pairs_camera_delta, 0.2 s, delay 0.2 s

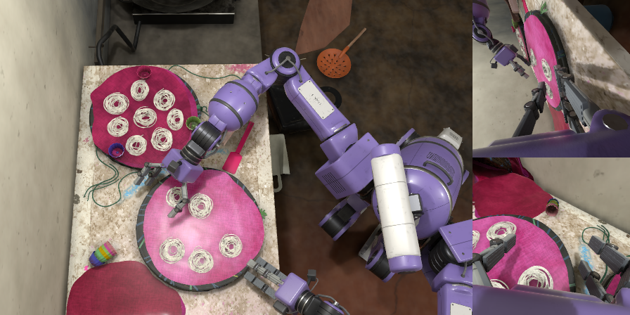R -238 127 1485, -62 75 22, -66 -65 37, 128. L 55 316 1439, -74 -40 55, 27 57 78, 24. Camera 1510, 5 -36 -93

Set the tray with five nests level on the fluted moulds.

R: position x=+4 y=+12 z=+20 rotation rx=+0.0 ry=+0.1 rz=+0.0 | L: position x=-6 y=+4 z=+23
